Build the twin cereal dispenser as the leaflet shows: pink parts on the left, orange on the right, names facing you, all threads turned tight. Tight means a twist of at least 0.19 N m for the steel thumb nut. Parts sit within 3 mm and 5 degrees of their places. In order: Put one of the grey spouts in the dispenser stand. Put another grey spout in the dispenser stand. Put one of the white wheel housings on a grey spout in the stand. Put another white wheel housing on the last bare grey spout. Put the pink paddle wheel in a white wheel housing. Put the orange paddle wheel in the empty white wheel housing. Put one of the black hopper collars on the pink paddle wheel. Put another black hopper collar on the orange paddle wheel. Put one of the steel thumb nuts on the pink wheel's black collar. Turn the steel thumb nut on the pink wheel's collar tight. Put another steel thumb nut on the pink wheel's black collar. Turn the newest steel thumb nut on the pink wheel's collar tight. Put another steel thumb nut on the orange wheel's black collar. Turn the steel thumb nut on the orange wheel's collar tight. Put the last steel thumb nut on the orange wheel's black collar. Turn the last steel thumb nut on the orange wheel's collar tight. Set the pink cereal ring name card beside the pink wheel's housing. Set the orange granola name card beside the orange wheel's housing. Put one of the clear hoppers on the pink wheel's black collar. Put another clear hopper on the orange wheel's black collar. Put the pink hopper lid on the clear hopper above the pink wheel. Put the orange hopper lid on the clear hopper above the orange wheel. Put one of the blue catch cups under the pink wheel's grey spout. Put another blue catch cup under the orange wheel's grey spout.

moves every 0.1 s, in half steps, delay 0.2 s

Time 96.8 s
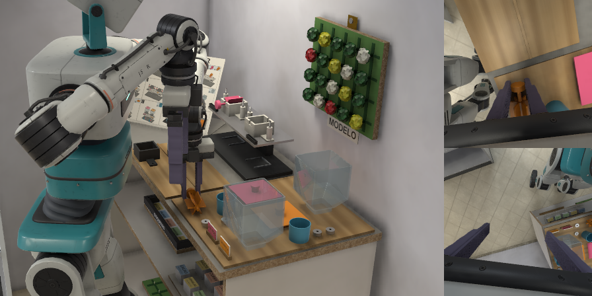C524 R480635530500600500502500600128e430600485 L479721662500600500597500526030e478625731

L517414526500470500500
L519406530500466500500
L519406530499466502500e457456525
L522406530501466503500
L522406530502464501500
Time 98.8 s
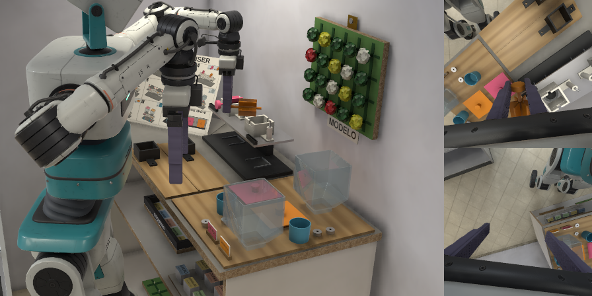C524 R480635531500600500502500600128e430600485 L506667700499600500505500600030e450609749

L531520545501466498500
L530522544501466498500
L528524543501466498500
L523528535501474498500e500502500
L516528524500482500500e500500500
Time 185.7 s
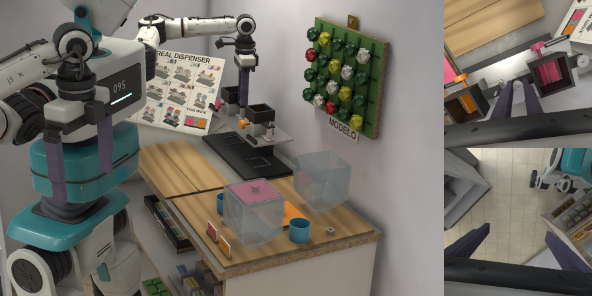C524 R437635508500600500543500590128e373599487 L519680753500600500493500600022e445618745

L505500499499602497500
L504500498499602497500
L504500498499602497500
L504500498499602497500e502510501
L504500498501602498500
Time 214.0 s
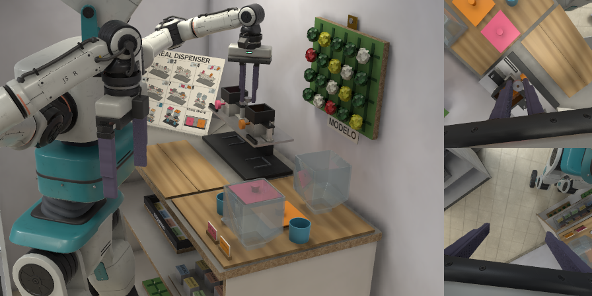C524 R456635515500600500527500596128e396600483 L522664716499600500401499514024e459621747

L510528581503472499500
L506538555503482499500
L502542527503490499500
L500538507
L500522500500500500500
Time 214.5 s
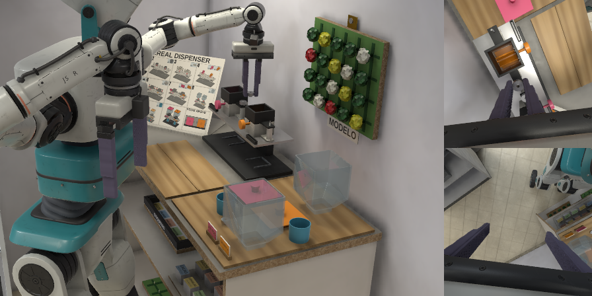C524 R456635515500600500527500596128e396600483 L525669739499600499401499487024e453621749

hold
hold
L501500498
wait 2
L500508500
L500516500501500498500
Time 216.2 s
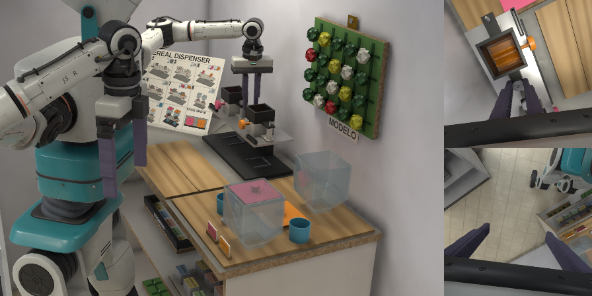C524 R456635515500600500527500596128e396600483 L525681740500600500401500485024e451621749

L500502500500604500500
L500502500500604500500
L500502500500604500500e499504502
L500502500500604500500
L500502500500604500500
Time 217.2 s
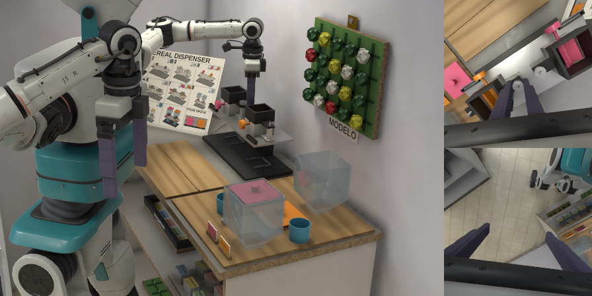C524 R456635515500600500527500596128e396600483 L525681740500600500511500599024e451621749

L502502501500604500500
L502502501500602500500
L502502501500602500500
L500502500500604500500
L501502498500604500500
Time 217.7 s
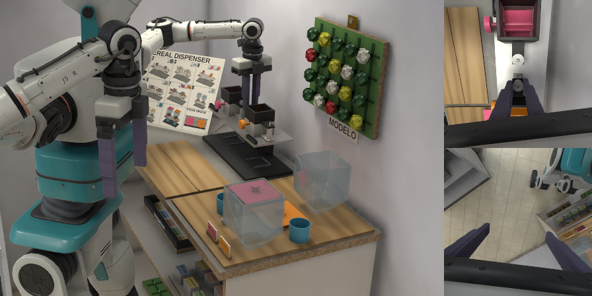C524 R456635515500600500527500596128e396600483 L525681740500600500590500544024e451621749

L503502499500602500500
L503502499498602499500
L503502499500604500500
L501502498500604500500
L501502498500604500500
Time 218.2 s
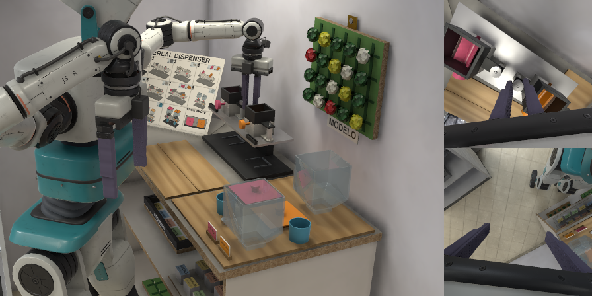C524 R456635515500600500527500596128e396600483 L525681740500600500586500449024e451621749

L501502498500604500500e499506502
L501502498500596500510
L501502498500558500508
L501502498500520500500
hold
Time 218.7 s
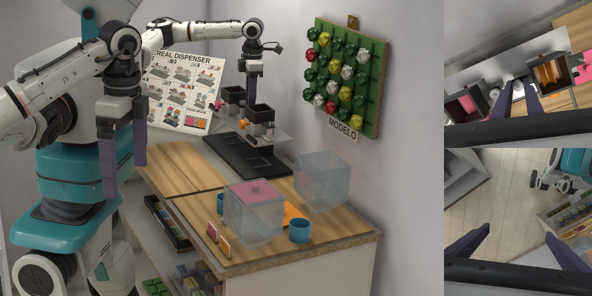C524 R456635515500600500527500596128e396600483 L525681740500600500510500401024e451621749

hold
hold
L499500502500492500500
L499500502500456500500
L502498501500418500500
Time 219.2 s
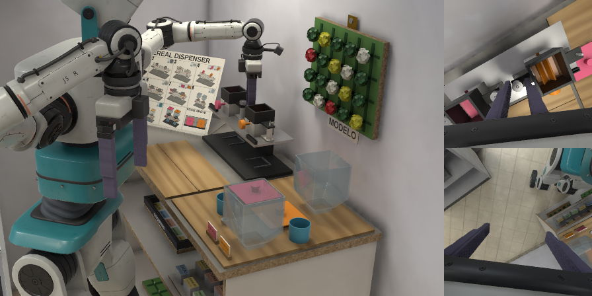C524 R456635515500600500527500596128e396600483 L525681740500600500507500400032e451621749

L502498501500402500500
L500498500500398500500
L499498502500398500500
L500498500500398500500
L500498500500398500500
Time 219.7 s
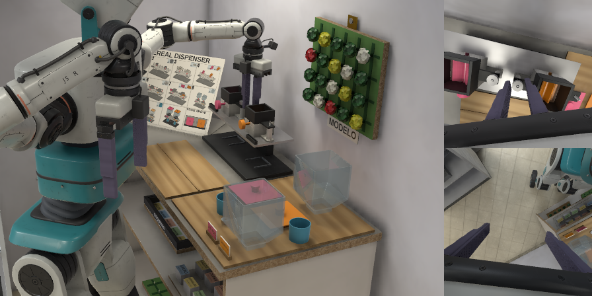C524 R456635515500600500527500596128e396600483 L525681740500600500577500437032e451621749

L500500500500398500500
Re501500498 L498500499500398500500e497506501
L498500499500400500500
L500500500500400500500
L499502502500398500500
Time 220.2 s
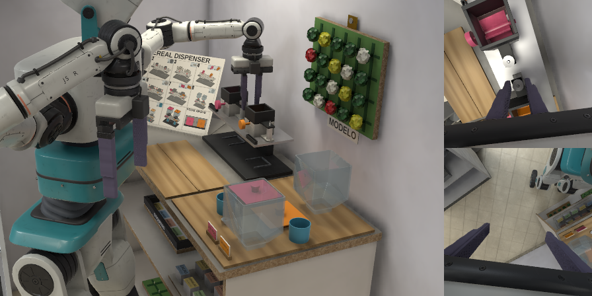C524 R456635515500600500527500596128e396600483 L525680740500600500596500530032e451621749

L500500500500398500500
L500500500500398500500
L501500498500398500500
L500500500500400500500
L500500500500400500500
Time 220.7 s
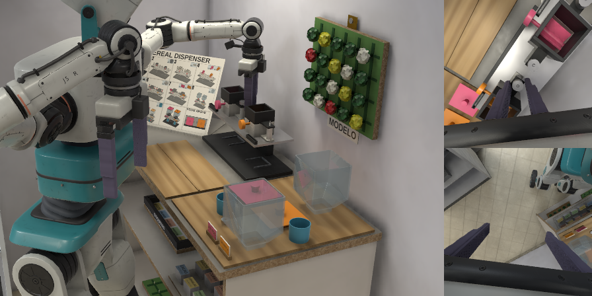C524 R456635515500600500527500596128e396600483 L525681740500600500528500596032e451621749

L500500500500398500500
L501500498498398499500e499504502
L501500498498398499500
L500500500499398502500
L500500500499400502500
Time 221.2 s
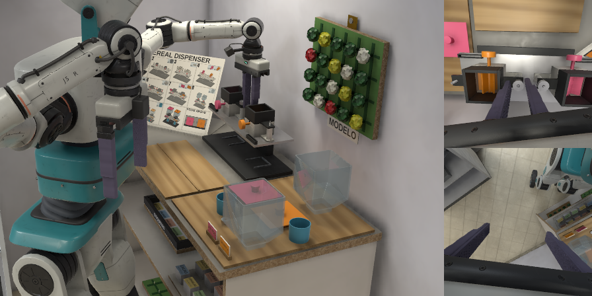C524 R456635515500600500527500596128e396600483 L525681740501600500436500577032e451621749

L500500500500400500500
L500500500500398500500
L500500500500398500500
L500500500500398500500
Re500498500 L500500500500398500500e500506500
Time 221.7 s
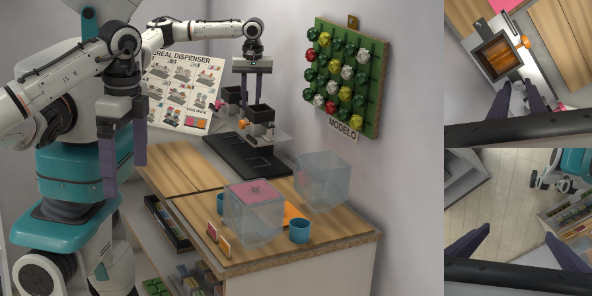C524 R456635515500600500527500596128e396600483 L525681740500600500401500490032e451621749

L500500500500406500500
L501500498501444498500
L500502500500482500500
hold
L500500500500500500468
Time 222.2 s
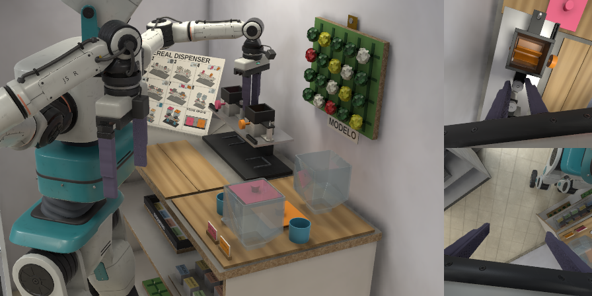C524 R456635515500600500527500596128e396600483 L525681740500600500434500425032e451621749

hold
hold
hold
hold
hold
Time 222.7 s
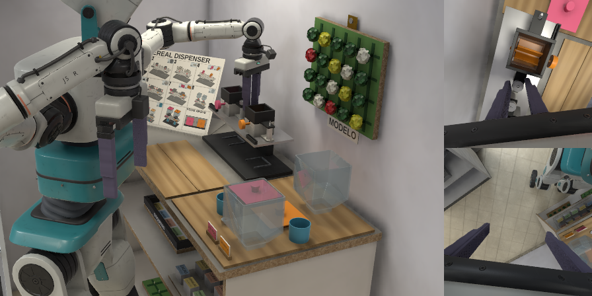C524 R456635515500600500527500596128e396600483 L525681740500600500434500425025e451621749

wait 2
L500500500500544500500
L500500500500588500500
L500500500500600500500
L500500500500600500500
L500500500500602500500
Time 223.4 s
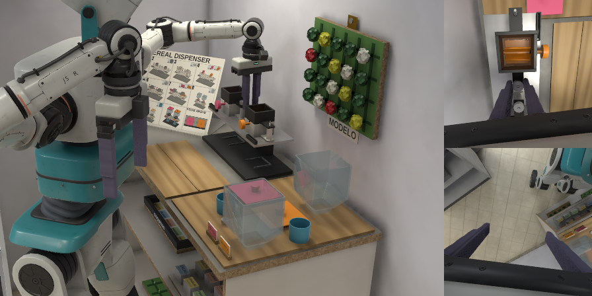C524 R456635515500600500527500596128e396600483 L525681740500600500409500459024e451621749

L500500500500602500500
L500500500500602500500
L502500501500602500500
L502500501500602500500
L502500501500602500500e500506500
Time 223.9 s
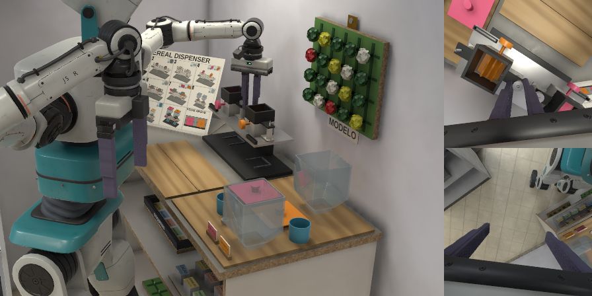C524 R456635515500600500527500596128e396600483 L525681740500600500415500553024e451621749

L502500501500600500500
L502500501500600500500
L502500501500602500500
L502500501500602500500
L503500499500602500500
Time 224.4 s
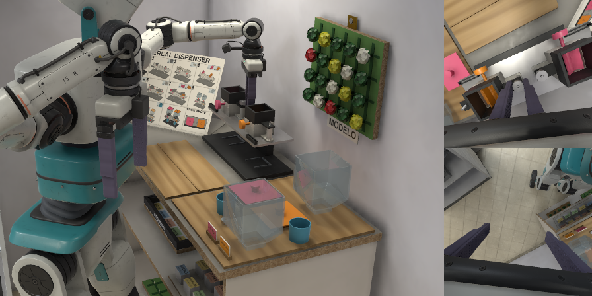C524 R456635515500600500527500596128e396600483 L525681740500600500497500600024e451621749

L503500499498602499500
L503500499498602499500
L503500499500602500500
L503500499500602500500
Re501500498 L503500499500602500500e500506500
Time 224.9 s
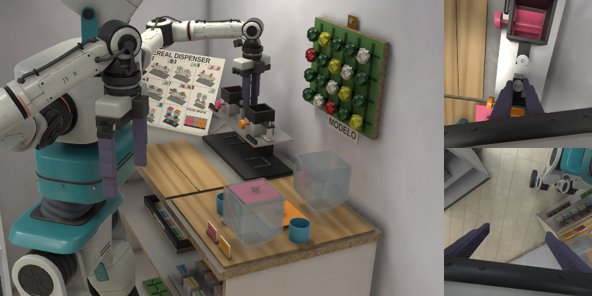C524 R456635515500600500527500596128e396600483 L525681740500600500581500558024e451621749

L501500498498602499500
L501500498498602499500
L501500498500600500500
L501500498500600500500
L501500498500602500500
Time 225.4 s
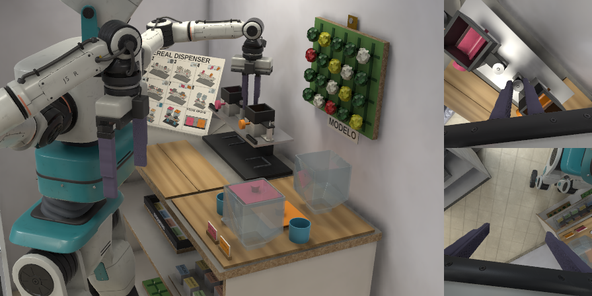C524 R456635515500600500527500596128e396600483 L525681740500600500594500465024e451621749

L501500498500602500500
L501500498500602500500
L501500498500594500510
L500500500500558500508
L500500500500520500500
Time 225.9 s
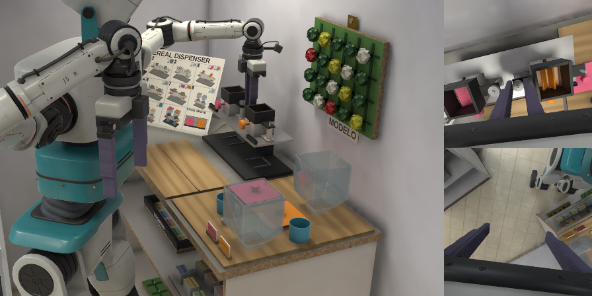C524 R456635515500600500527500596128e396600483 L525681740500600500523500403024e451621749

hold
L500500500500492500500
L500500500500456500500
L500500500500418500500
Re500498500 L500500500500400500500e500506500
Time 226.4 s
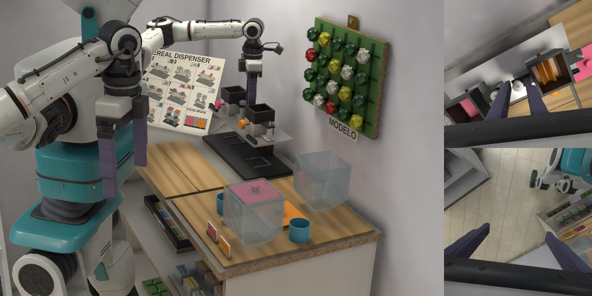C524 R456635515500600500527500596128e396600483 L525681740500600500513500401032e451621749

L499500502500398500500
L500500500500400500500
L497500501500398500500
L500500500500398500500
L500500500500398500500
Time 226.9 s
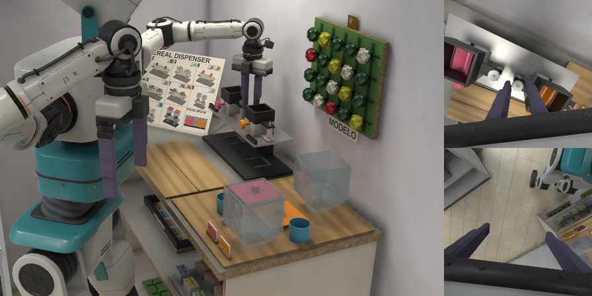C524 R456635515500600500527500596128e396600483 L525681740500600500588500453032e451621749

L500500500500398500500
L500500500500400500500
L500500500500400500500
L500500500500398500500
L498500499500398500500e499504502
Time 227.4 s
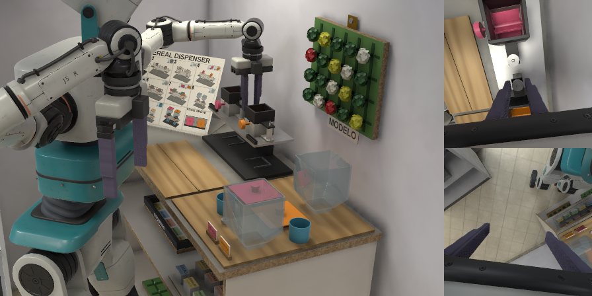C524 R456635515500600500527500596128e396600483 L525681740500600500588500547032e451621749

L500500500500398500500
L500500500500398500500
L500500500500400500500
L500500500498400499500
L500500500498398499500
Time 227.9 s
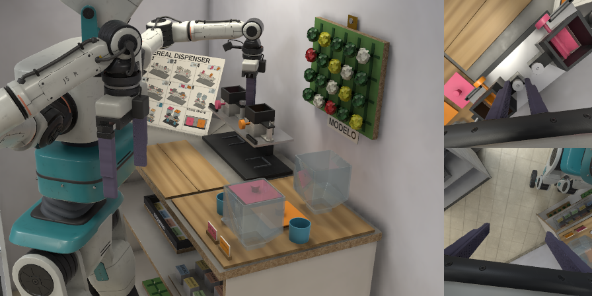C524 R456635515500600500527500596128e396600483 L525681740500600500509500600032e451621749

L500500500499398502500
Re500498500 L500500500499398502500e503506499
L501500498500398500500
L501500498500400500500
L498500499500400500500
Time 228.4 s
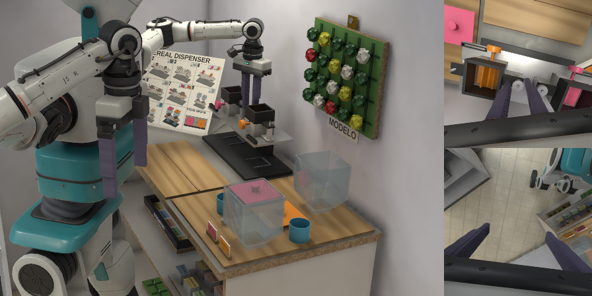C524 R456635515500600500527500596128e396600483 L525681740500600500422500563032e451621749

L500498500500398500500
L500500500500398500500
L500502500500398500500
L500500500500398500500
L500500500500406500500
